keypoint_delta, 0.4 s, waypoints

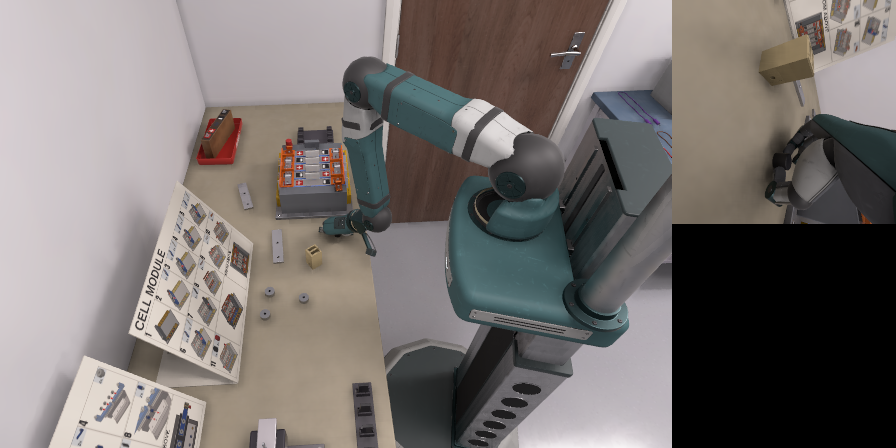R -4 945 827, 6 84 54, -99 0 11, 10, tips 18 29 106, 18 64 108, 6 43 74. Base. Camera 936, -1 74 67, 100 1 0

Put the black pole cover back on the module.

R500500500495500501504500500t500502499i500495499m500500497 B500500500
